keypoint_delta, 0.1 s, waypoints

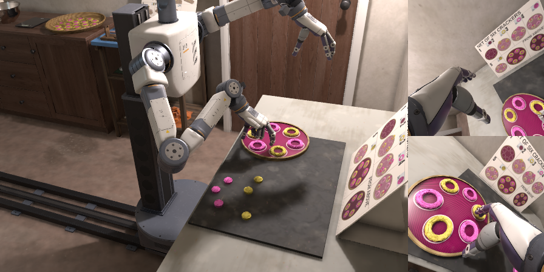R 153 843 1261, 0 100 0, 92 0 -38, 95, tips 15 -9 124, 24 101 125, 6 102 126, -10 41 65, -22 39 58. L 340 539 1306, 0 100 0, -93 0 38, 96, tips 15 12 123, 21 -106 124, 4 -106 125, -13 -107 122, -28 -104 102. Base. Camera 894, -3 54 84, 100 6 0

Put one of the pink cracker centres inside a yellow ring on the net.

R500486500495500501504501498t501496499i500505498m500504500r500499502l501500502 B500500500
